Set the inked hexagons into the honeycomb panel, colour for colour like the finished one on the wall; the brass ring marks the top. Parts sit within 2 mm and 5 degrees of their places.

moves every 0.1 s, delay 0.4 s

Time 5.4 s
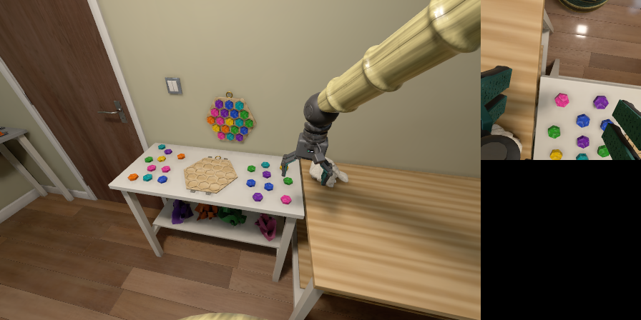C537 R552601364500600499406500534112e577467275 E520536

hold
B500500502
B500500509
B500500518
B500500527
R498500501 B500500535
B501500543
B501500551
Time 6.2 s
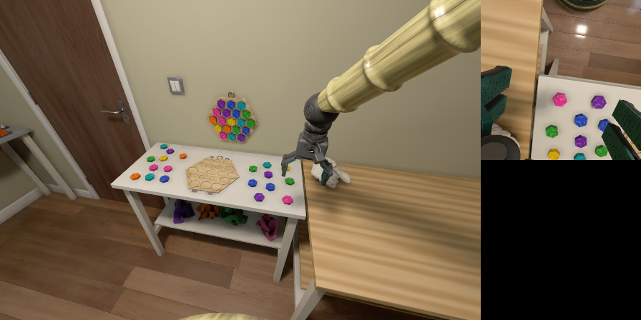C536 R552601364500600500406500534112e577467275 E520536

B500500558
R499500500 B500500565
B501500569
R499500500 B501500574
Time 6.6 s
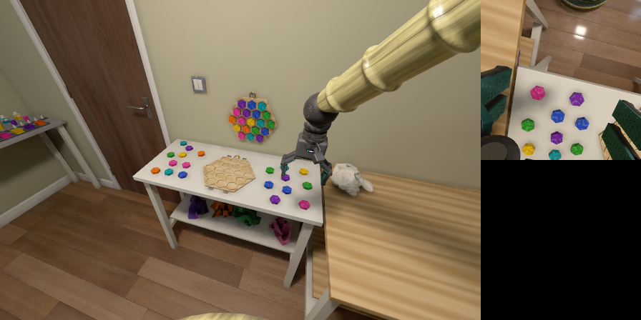C536 R552601364500600499406500534112e578467274 E520536

B501500577
B501500581
B501500583
R499500500 B500500583
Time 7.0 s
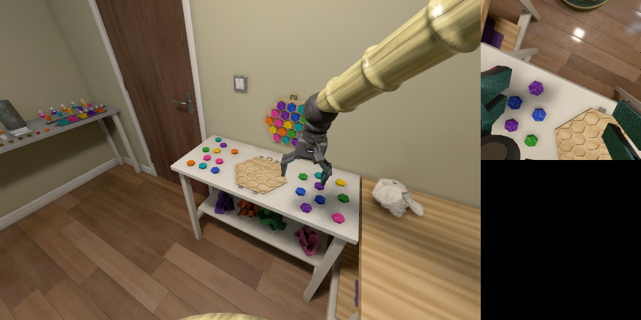C536 R552601364500600499406500534112e578467273 E520536

B500500583
B501500581
B501500579
B501500575
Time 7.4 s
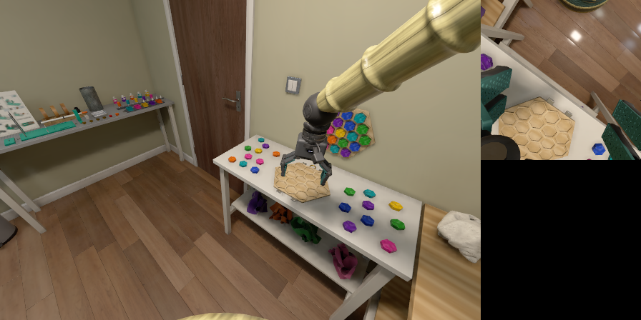C537 R551601364500600499406500534112e578467273 E520536

B501500571
B501500566
B500500560
B500500553
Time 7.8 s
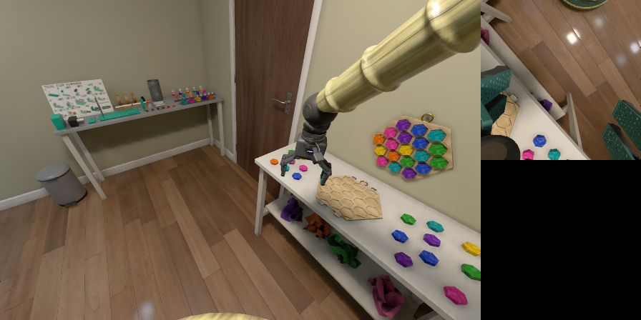C537 R551602364500600499406500534112e578467273 E520536

R501499499 B501500546
B501500539
B500500530
B500500522
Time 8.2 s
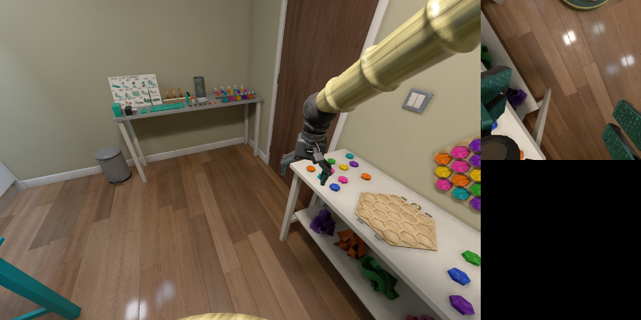C537 R551602364500600499406500534112e577467274 E520536

B500500513
R501500499 B501500505
B507500501
B516500502
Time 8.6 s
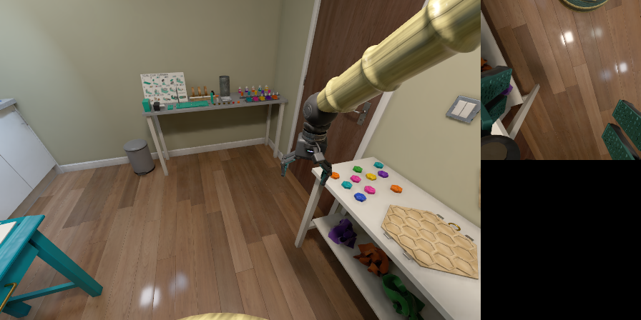C537 R552601364500600499406500534112e577467274 E520536

B526500505
B534500507
B543500509
B551501511
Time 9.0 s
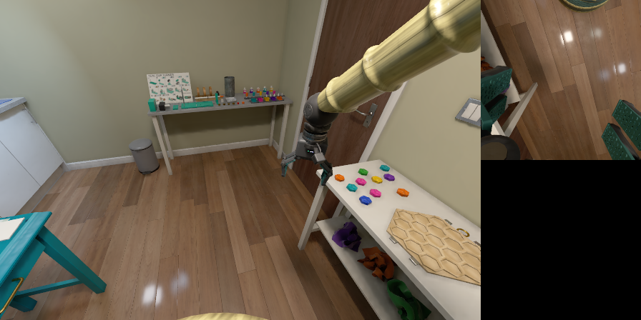C536 R552601364500600500406500534112e576467275 E520536

B557501512
B562501511
B565501511
B567501512
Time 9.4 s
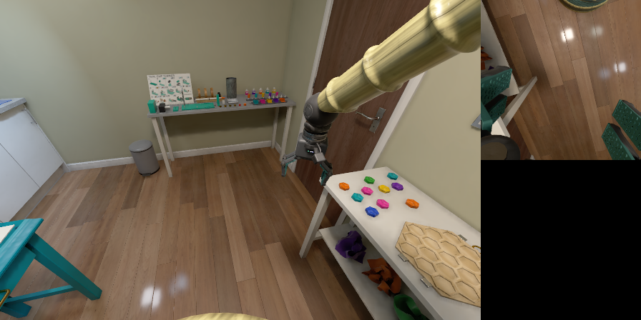C536 R552601364500600500406500534112e576467273 E520536

B568501512
B567501513
B565501512
B560501511
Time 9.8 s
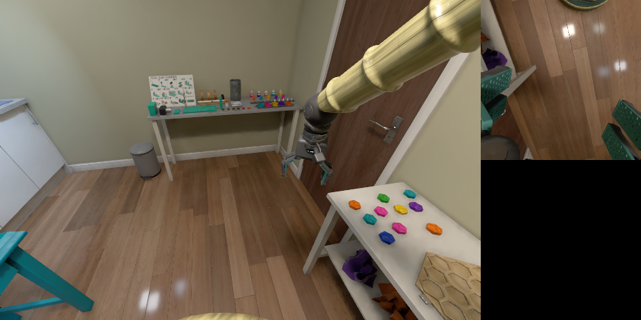C537 R552601363500600499406500534112e576466271 E520536

B554500510
B547500509
B539500509
B530500507
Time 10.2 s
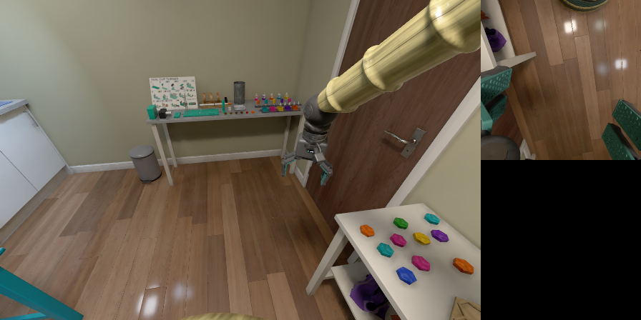C537 R552601363500600499406500534112e576466271 E520536

B521500504
B511500502
hold
hold
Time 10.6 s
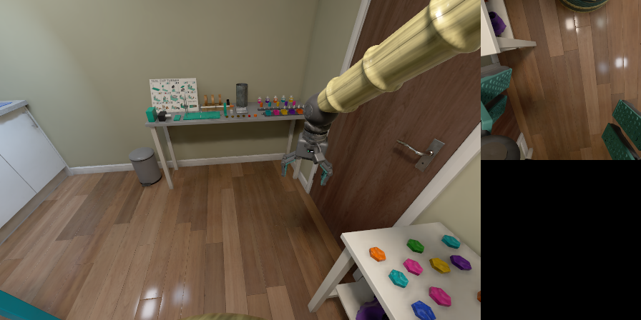C537 R552602363500600499406500534112e576466273 E520536

hold
hold
hold
hold
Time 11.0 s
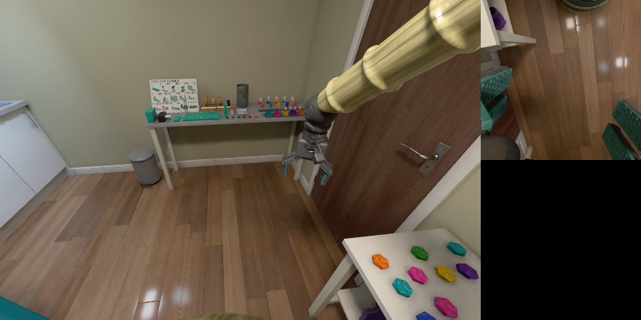C536 R552601363500600499406500534112e577467275 E520536

hold
hold
hold
B500500497
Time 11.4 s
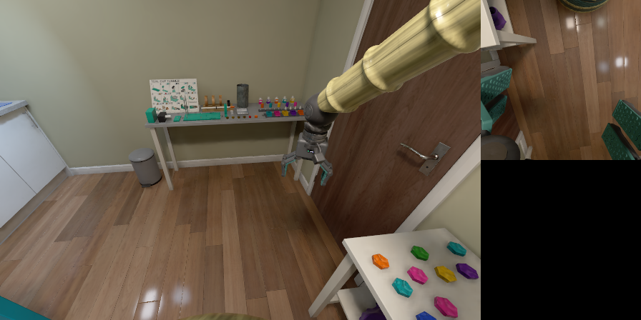C537 R552601363500600499406500534112e577467275 E520536

B500500490
B500500479
B500500469
R501500499 B500500459
R501500499 B500500450
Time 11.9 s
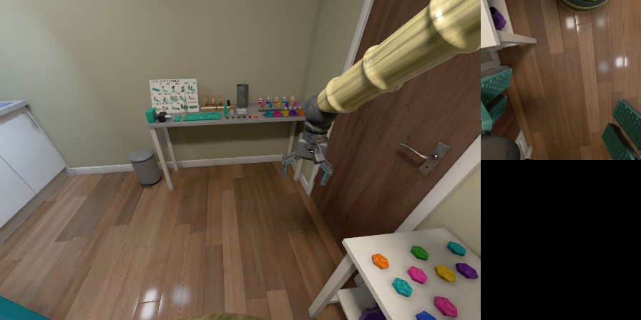C537 R552601363500600499406500534112e577466275 E520536

R501499499 B500500442
B500500435
B500500429
B500500425
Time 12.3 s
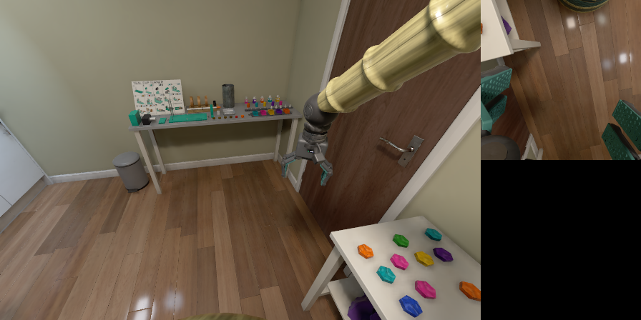C537 R552601363500600499406500534112e577466275 E520536

R500500500 B500500422
B500500420
B500500420
R500500500 B500500420
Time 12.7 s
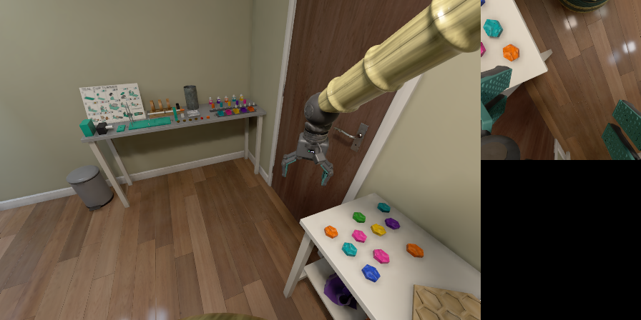C537 R552601363500600499406500534112e577466275 E520536

B500500423
B500500427
B500500432
B500500439
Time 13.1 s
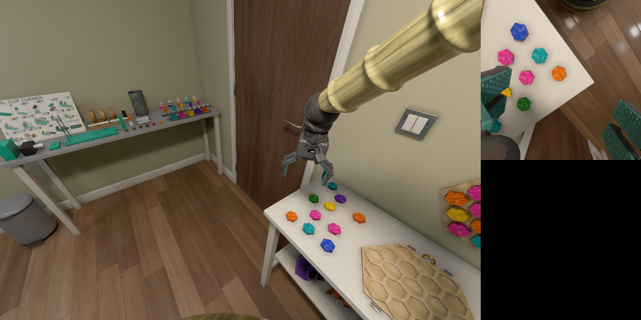C537 R552601363500600499406500534112e577466275 E520536

B500500447
R499500500 B500500455
R498500500 B500500465
B500500474
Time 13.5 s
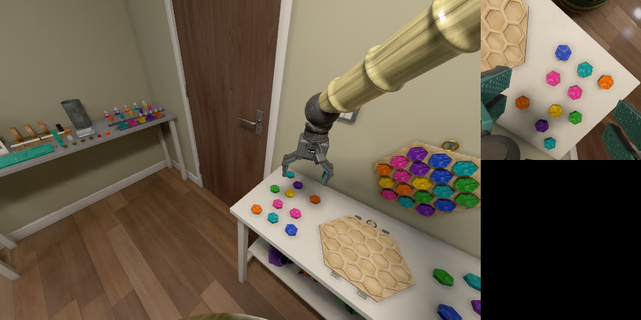C536 R552601363500600499406500534112e577467275 E520536

B500500485
R498500501
hold
hold
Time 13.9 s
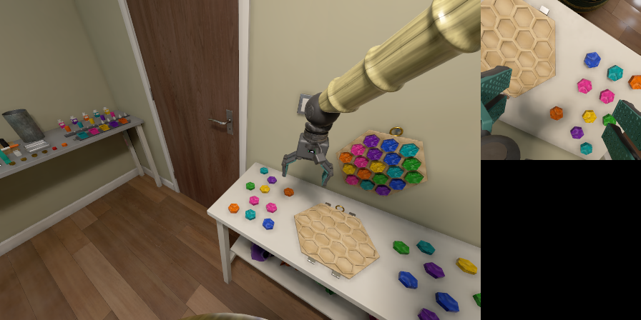C536 R552601363500600499406500534112e577467275 E520536

hold
hold
E496500
E476500
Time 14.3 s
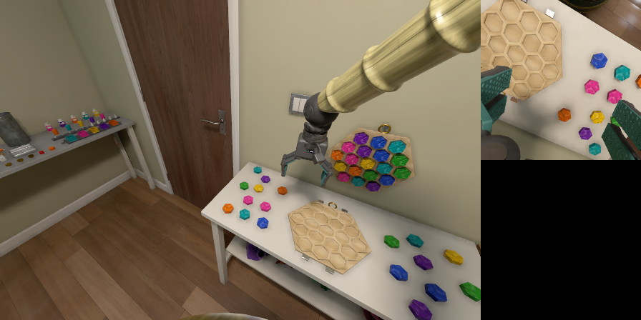C537 R552601363500600499406500534112e577467275 E520536

E446500
E415500
E397500
E398500
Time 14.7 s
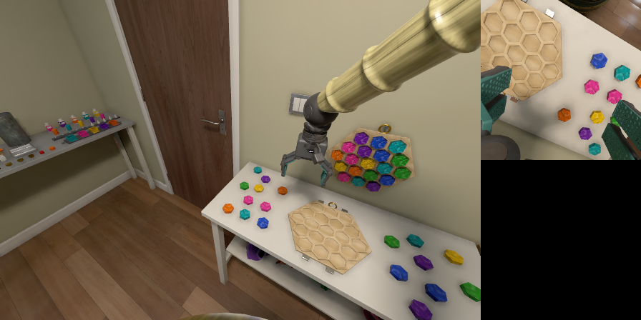C537 R551601364500600499406500534112e576467275 E520536

E420500
E452500
hold
hold
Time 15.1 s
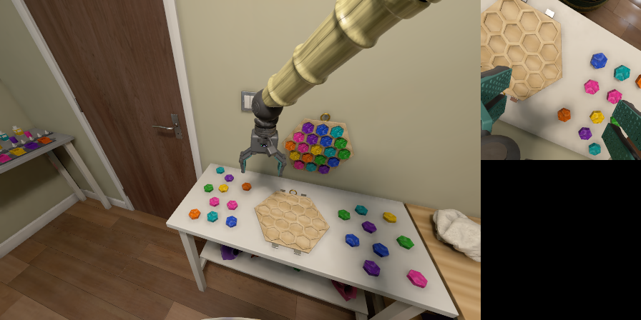C537 R510601373500600499400500505112e559467295 E503536

hold
hold
hold
hold
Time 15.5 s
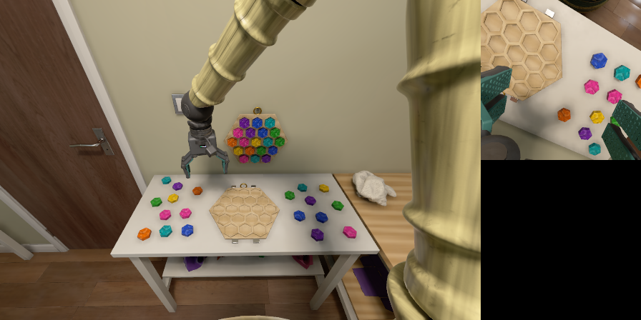C537 R470601370500600499403500478112e539467309 E487536

R497501502500501500460
R492503506500503500460
R484508513500504500460
R475512520500505500468
R467517527500505500500
R462521531501505500500
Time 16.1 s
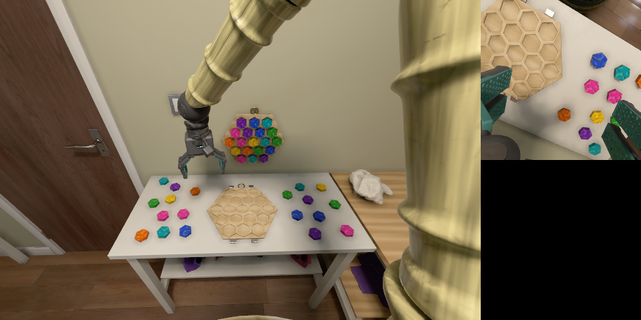C536 R468602370500600499403500477108e537467310 E487536

R461525532501505500500
R462526531501505501500
R465527530501505501500e470533525
R467529528501505501500
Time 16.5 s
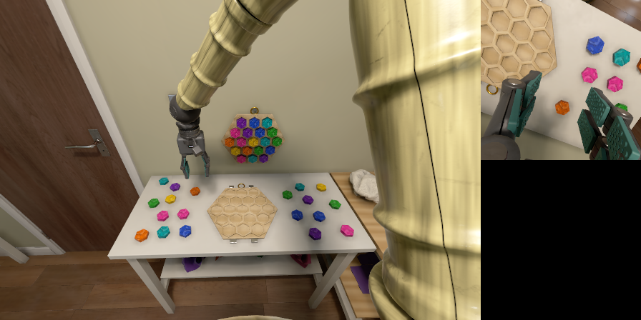C536 R459606378500600499401500484057e527473316 E487536

R468532527501505500500
R469533525501505500500
R471534523501505501500
R474536522501505501500
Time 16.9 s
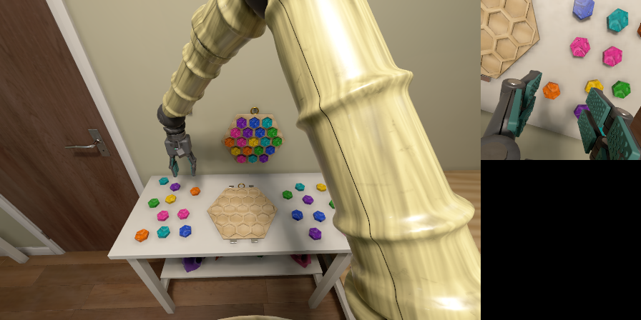C537 R442617391501600499400500492057e512486327 E487536

R476537521501505501500e479540518
R478535518501505501500e490540522
R484530514501505500500e494534518
R489524511501505500500
